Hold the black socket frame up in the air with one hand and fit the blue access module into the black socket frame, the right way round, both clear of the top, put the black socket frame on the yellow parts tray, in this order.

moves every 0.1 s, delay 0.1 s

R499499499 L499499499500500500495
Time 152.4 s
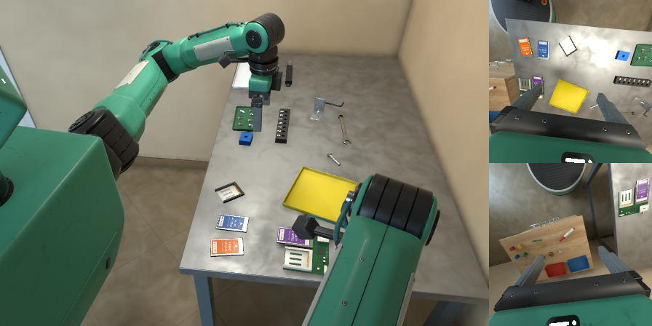C542 R541633317500600501521499598110e491591238 L511639452500600500521500598110e439625497

L496505494
L492514486500499500490e500507499
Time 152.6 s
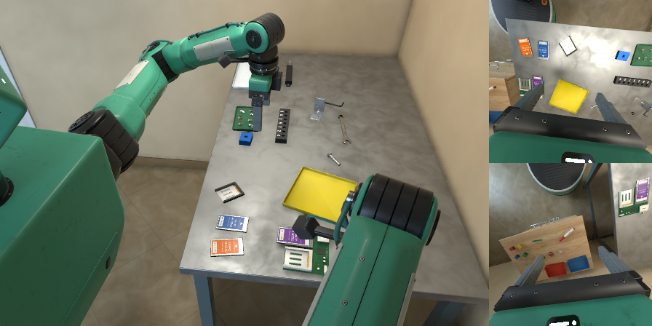C542 R541633317500600501521499598110e491591239 L511640452500600500521500598105e440625497

L487526477500498500500e498513499
L483537469500498500491e496512499
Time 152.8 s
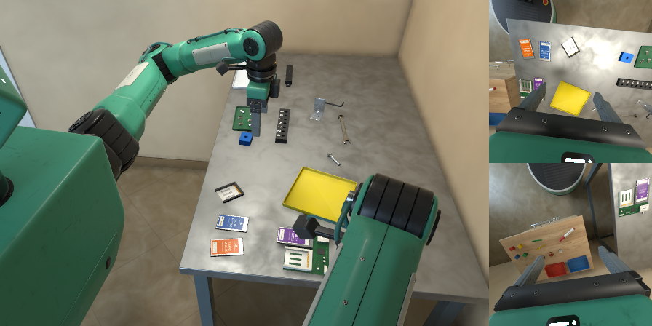C542 R541633317500600500521500598110e491591239 L509644449500600501520499598095e439627496

L481544464499498500500e494512500
L481546464499498500492e496509500
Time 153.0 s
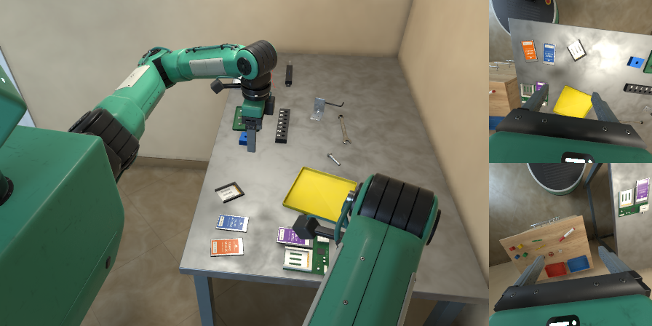C542 R541633317500600500521500598110e491591239 L505656440500600501518499598086e437631496

L482547466499498500500e498508500
L482549468499498500494e501505499
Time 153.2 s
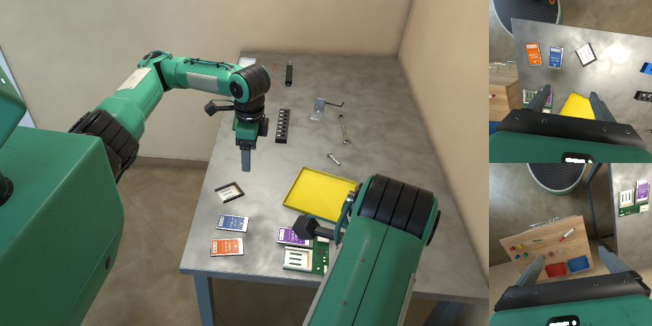C542 R541633317500600500521499598110e491591239 L502667432500600501516499599078e437633496

L484551471499498500500e505502499
L486553474499498500500e509499499
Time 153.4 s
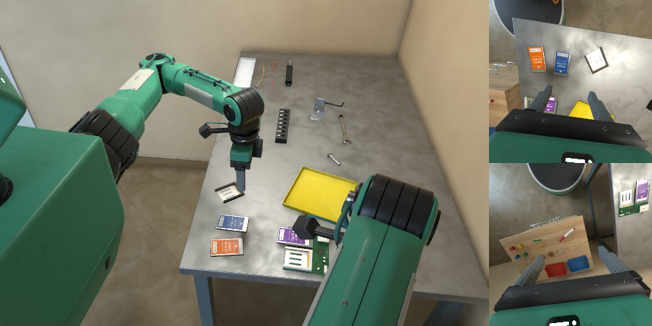C542 R541633317500600500521500598110e491591239 L499678426500600501515499599072e438633496

L489549480e510499499
L493541487499499499500e509497499
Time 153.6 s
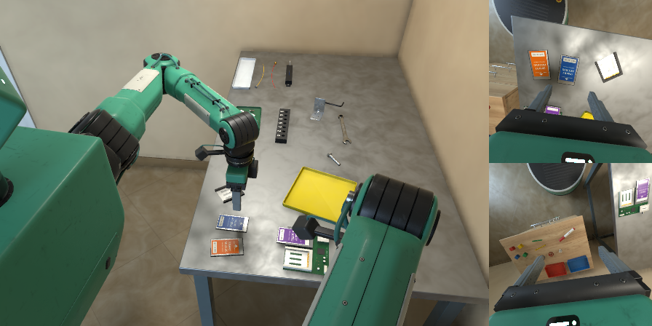C542 R541633317500600500521500598110e491591239 L497687422499600500514500599072e439633496

L496531493e508495499
L497521497500499500497e507493501
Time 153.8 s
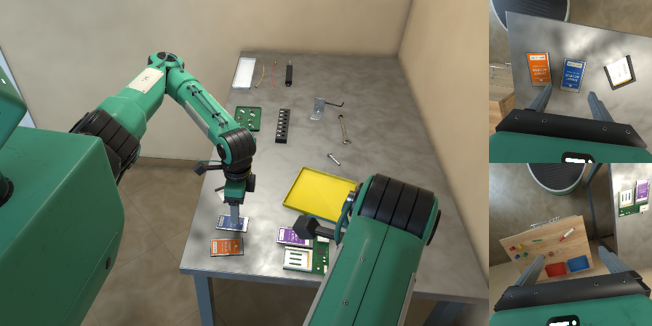C542 R541633317500600500521500598110e491591239 L496695420500600500513500599072e441632496

L498511499
hold
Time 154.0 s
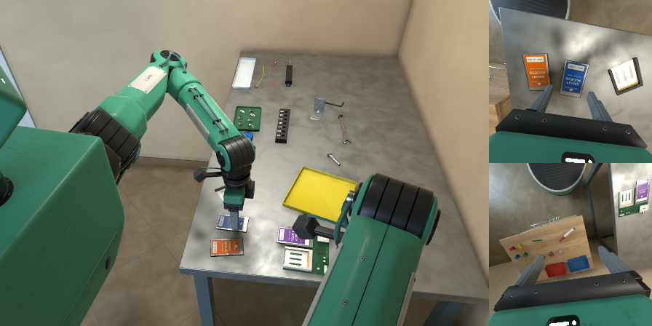C542 R541633317500600500521500598110e491591239 L496700420500600500513500599069e443631496

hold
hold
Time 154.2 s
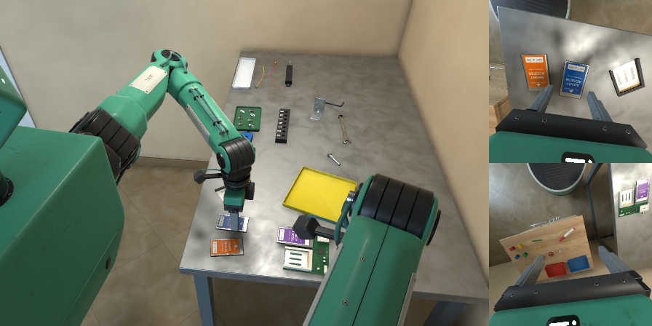C542 R541633317500600500521500598110e491591239 L496700420500600500513500599069e443631496

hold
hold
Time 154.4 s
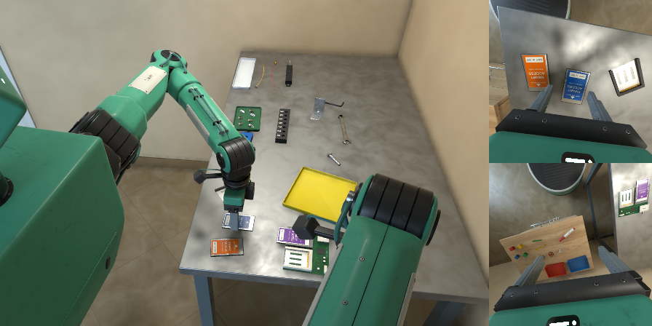C542 R541633317500600500521500598110e491591239 L496700420500600500513500599069e443631496

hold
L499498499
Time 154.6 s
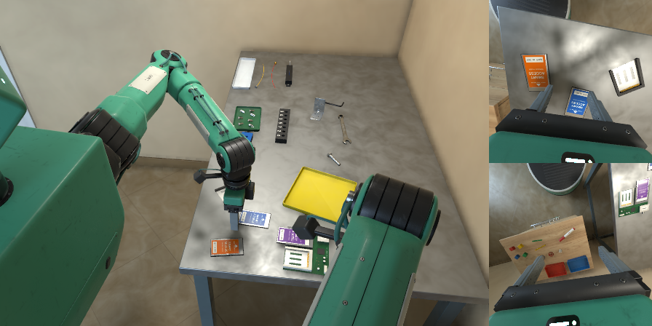C542 R541633317500600500521500598110e491591239 L496700420500600500513500599069e443631496

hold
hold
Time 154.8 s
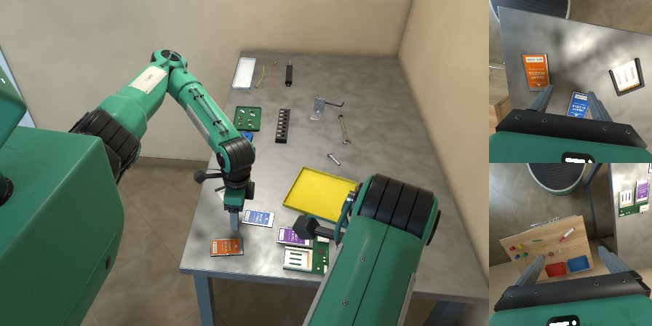C542 R541633317500600500521500598110e491591239 L496700420500600500513500599069e443631496

L500499500
L506498502500501500500
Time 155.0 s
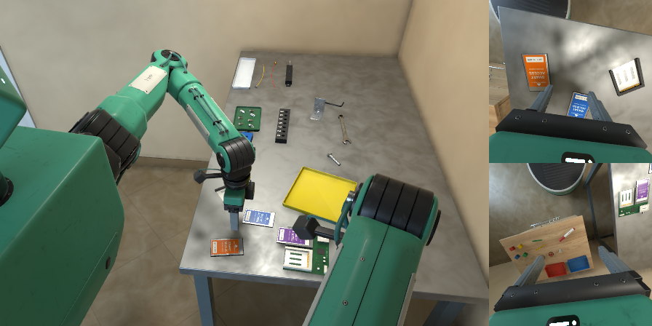C542 R541633317500600500521500598110e491591239 L496699420500600500513500599069e443631496

L515498504500502500500
L526498506500503500500
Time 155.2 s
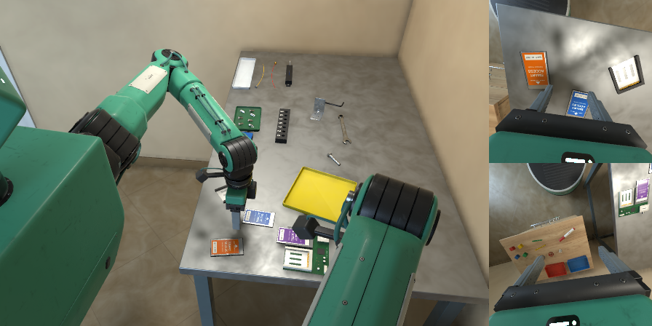C542 R541633317500600500521500598110e491591239 L499699421500600500514500599069e445629495

L533499508500503499500
L530500508500503499500
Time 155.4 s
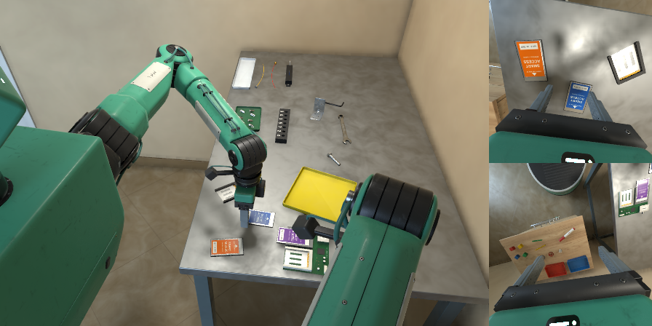C542 R541633317500600500521500598110e491591239 L506699423500600500516500599069e450624495

L523500506500503500500
L515501504
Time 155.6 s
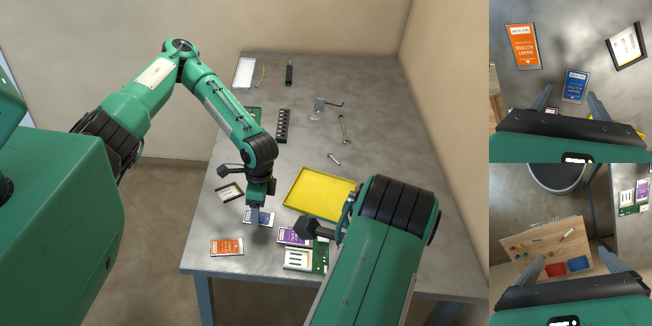C542 R541633317500600500521500598110e491591239 L512699424500600500519500598069e454620494

L509502503
L503501501
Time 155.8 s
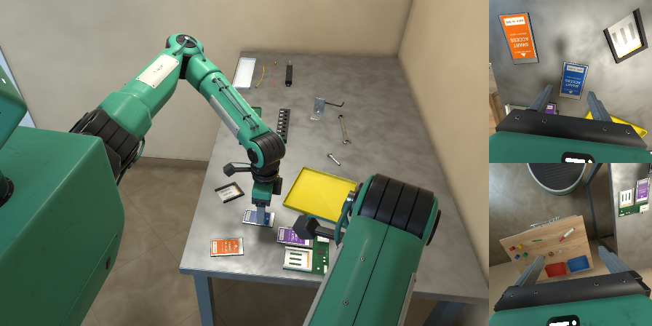C542 R541633317500600500521500598110e491591239 L514700425500600500519500598069e456618493

R498499500 L500500500
hold
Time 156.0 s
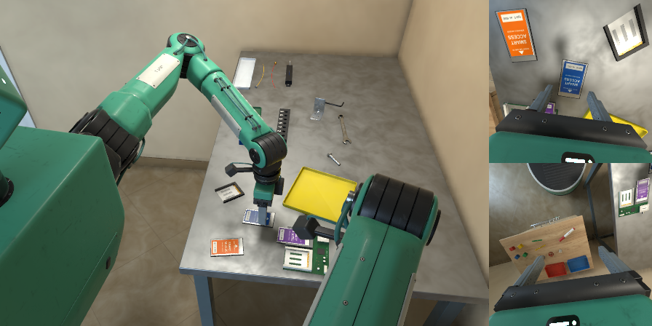C542 R541633317500600500521500598110e491591239 L515700425500600500519500598069e457618493

hold
L499505500
L499511499
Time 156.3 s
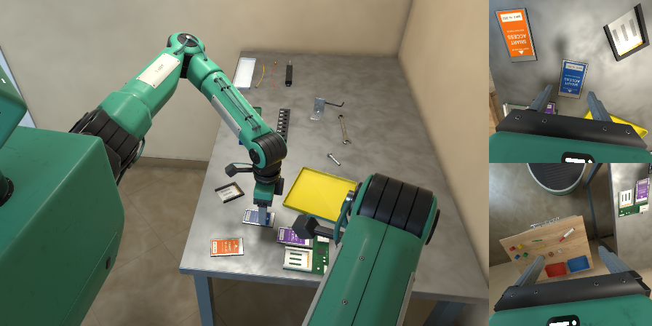C542 R541633317500600500521500598110e491591239 L515701425500600500519500598069e457617493

L499512499500501499500
L499511499
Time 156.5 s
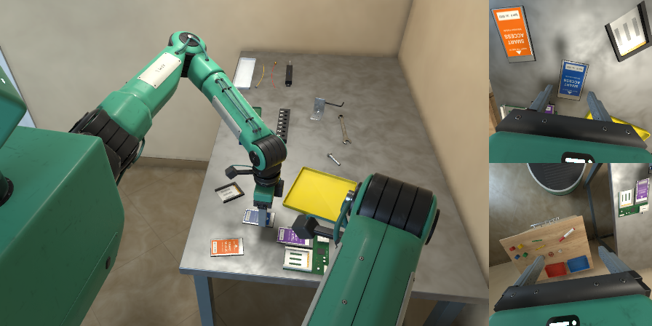C542 R541633317500600500521500598110e491591239 L515704425500600500519500598069e459616492

L498508500
L498505500
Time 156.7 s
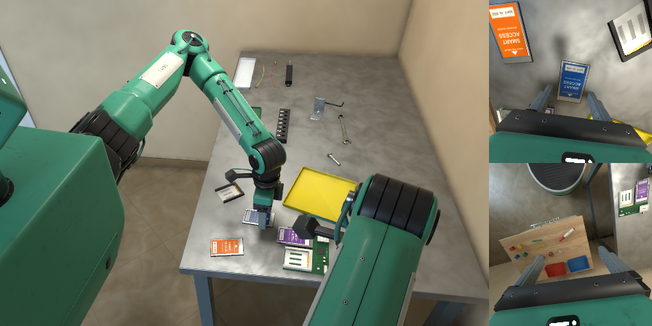C542 R541633317500600500521500598110e491591239 L515706425501600500520500598069e460615492

L499503500e507491497
Le507491497
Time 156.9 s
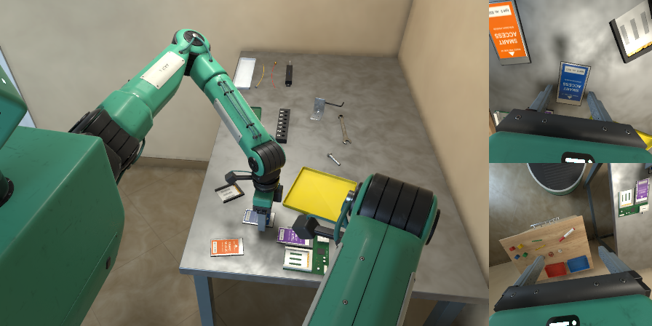C542 R541633317500600500521500598110e491591239 L515707425501600500520500598069e461614492

hold
hold
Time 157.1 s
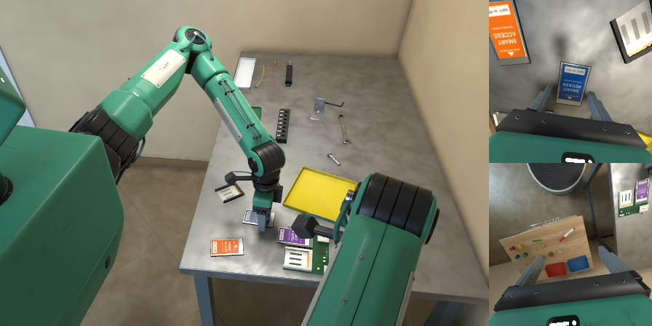C542 R541633317500600500521499598110e491591239 L515707425501600500520500598069e462613491

L499501500499500500460
L499501499499500500460
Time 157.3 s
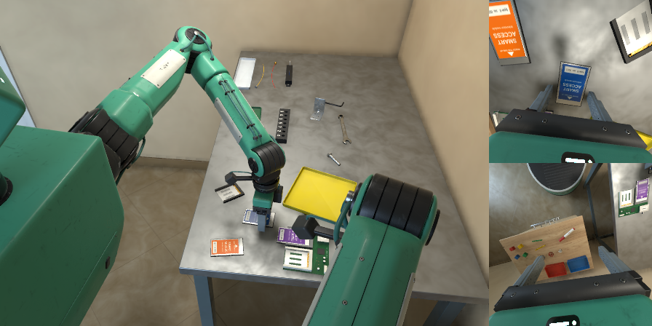C542 R541633317500600500521499598110e491591239 L515707425501600500520499598069e462613491

L499501499499500500460
L499501498499500500490
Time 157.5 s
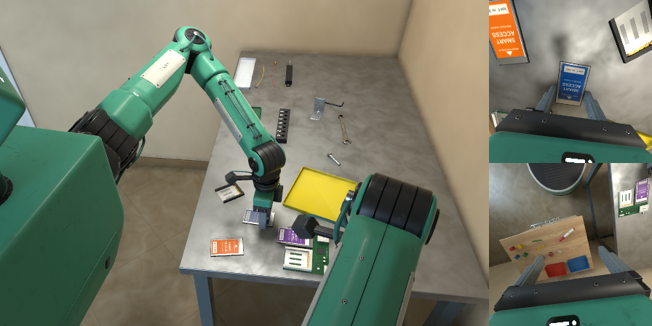C542 R541633317500600500521500598110e491591239 L515707426501600500520499598053e462613491

L499501498499500500490
L499501498499500500490
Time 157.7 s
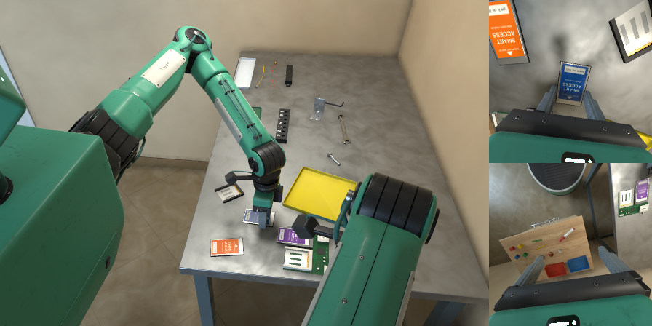C542 R541633317500600500521500598110e491591239 L515707426501600500520499598053e462613491

hold
hold
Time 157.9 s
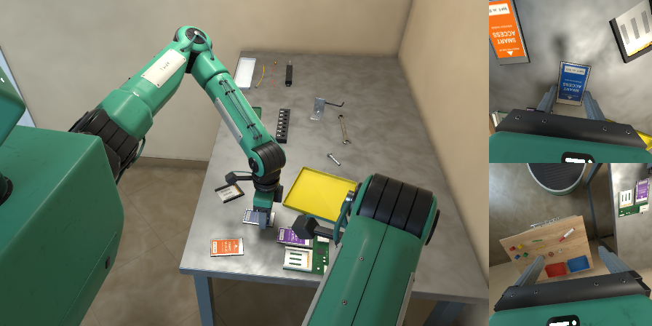C542 R541633317500600500521500598110e491591239 L515707425501600500520499598053e462613491

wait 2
R496504505501504505500 L498490499499498500500
R493510512503509510494 L498478499499495500500
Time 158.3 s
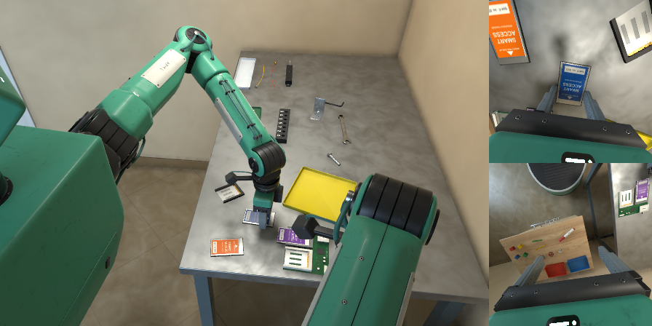C542 R541634318498600501524500597110e492591240 L515706425501600500519500598053e460614492

R489516521506514516500 L498468499500487501500
R486519527508517519495 L498464499501479501500
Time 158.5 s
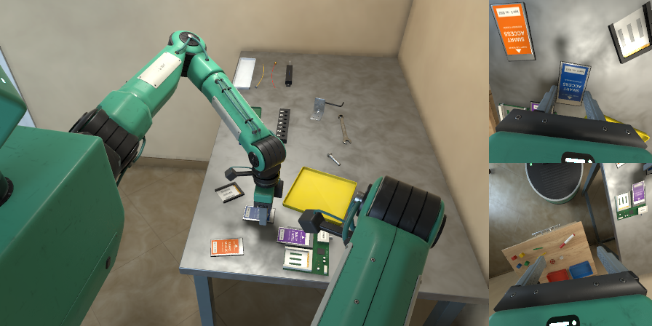C542 R539637322487599506533499594104e494595242 L515700425500600499510501599053e456618493

R486523530510519521500 L498468499501474501500
R486523530512519521496 L498475499501473501500
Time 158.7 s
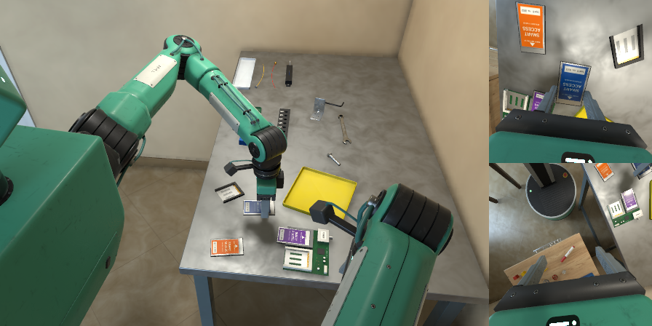C542 R536642329472595515546499589099e496601245 L514692425500600500491500600053e453621494

R485523530514519520500 L497481498500473501500
R485523531515519519495 L497484497500473500500
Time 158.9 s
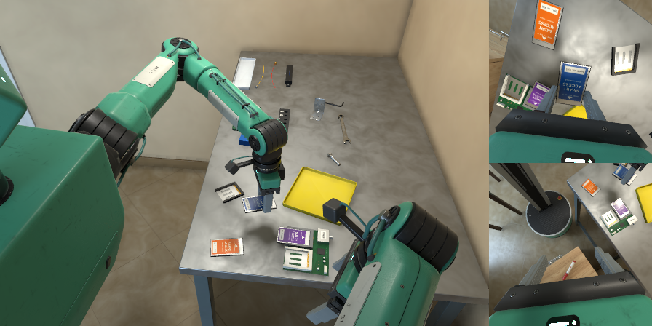C542 R534646334464590525556499583095e497605246 L514689425500600500476500597053e453621494

R485522532516520517500 L497487498500472500500
R485522533517520516496 L497489498501472501500
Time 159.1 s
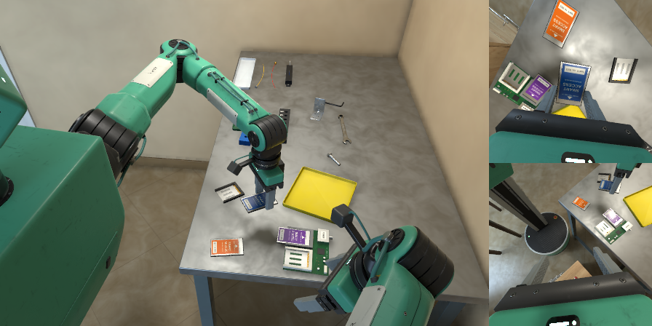C542 R530653343455578544570500571090e497619244 L514686424500600500451501587053e452623494

R485522533519519515500e493546488 L497490497501473501500
R485523535521519514496 L498490496500473500500
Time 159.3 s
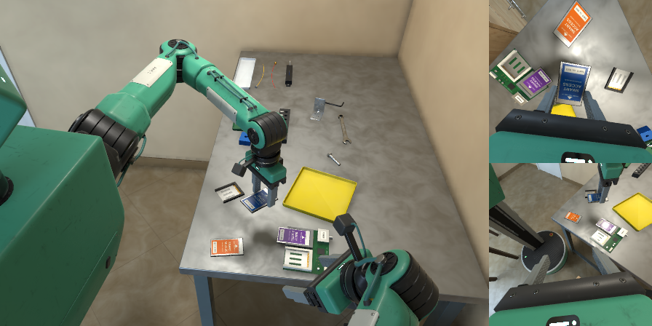C542 R527658350454565560579500561086e496628242 L513684424500600500434500575053e453622494

R485523536521520512500 L497491496500473500500
R484522538522520511495 L497493496500473501500
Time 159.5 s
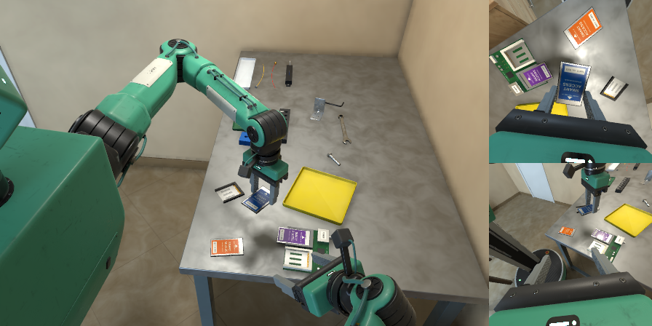C542 R525662356457554572586500552082e495634241 L513682423500600500424500564053e452622494

R484522541523520509500 L497494495500472501500
R485522544523520507496 L498494493500472500500
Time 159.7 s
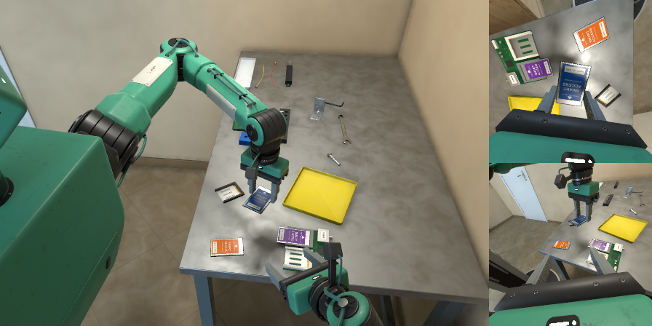C542 R522666364465538585592500538077e492646239 L513681423499600500412500547053e453621494

R485521548523519505500 L498494492500473500500
R485519549522517503500 L497495491500474501500
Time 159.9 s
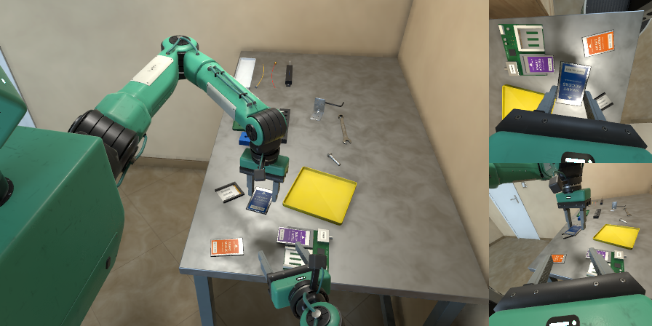C542 R518673377479518596598500522073e484667243 L513680421500600499403500523053e455618494

R488514544516513502500 L497496490500477501500e512484496
R492508536510509500500 L498497488500482500500
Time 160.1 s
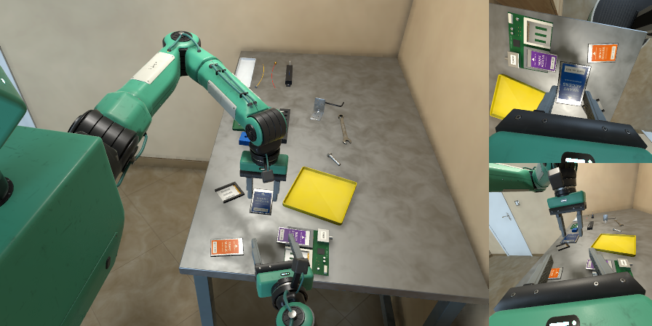C542 R515676386488505599599501512073e478679250 L512679418499600499400499505053e457615493

R495503525505505499500 L499498488500488500500
R496501516503502500500 L499498488500493500500
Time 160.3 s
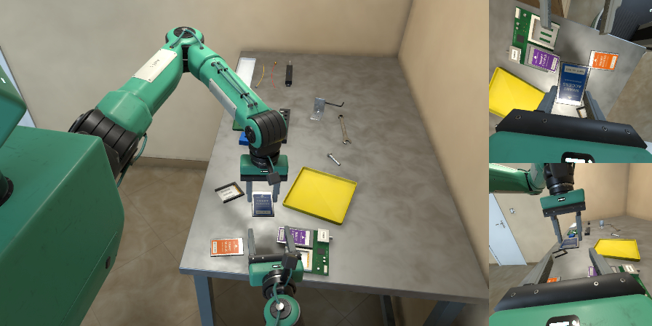C542 R514677392492501600600500508073e476683255 L512679416500600499400500496053e460611492

R498499508 L498499492
L498499497
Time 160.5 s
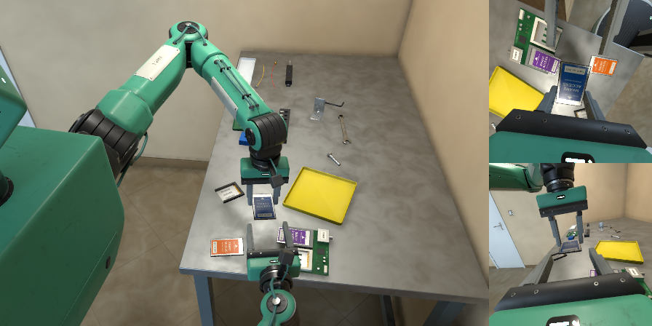C542 R514677394493500600600500507073e476684257 L512679414500600500400500493053e462608491

hold
hold
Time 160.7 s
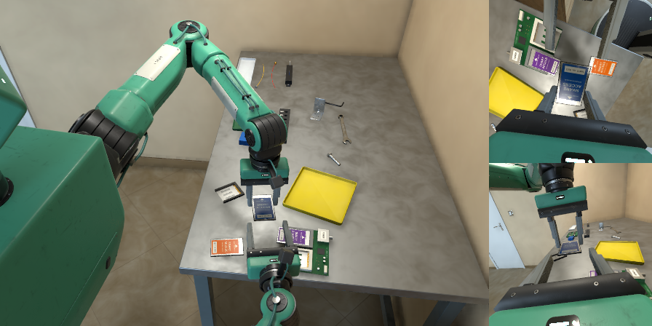C542 R514677395493500600600500507073e476684257 L512679414500600499400500493053e462608491

hold
hold
R498499498
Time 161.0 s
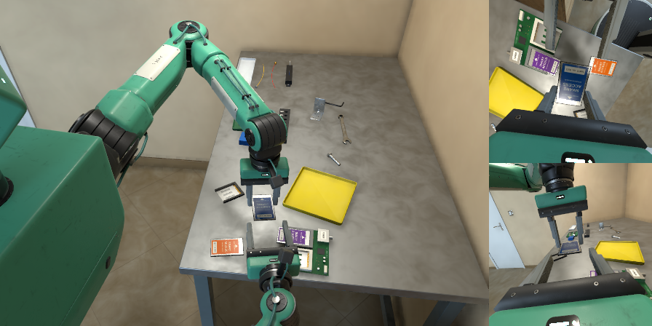C542 R514677395493500600600500507073e476684257 L512679414500600499400500493053e462608491

hold
hold
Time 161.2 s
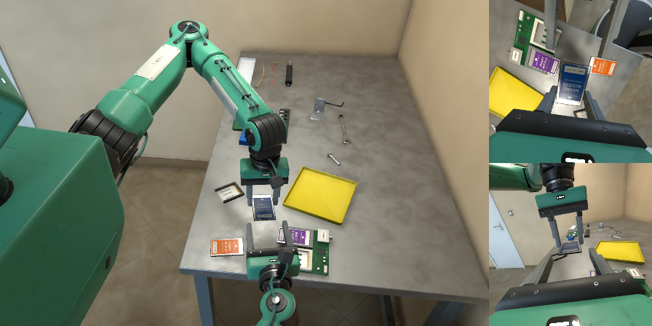C542 R514677394493500600600500507073e476684256 L512679414500600499400500494053e462608491

hold
R497499504499500500495
R497500508499500501493
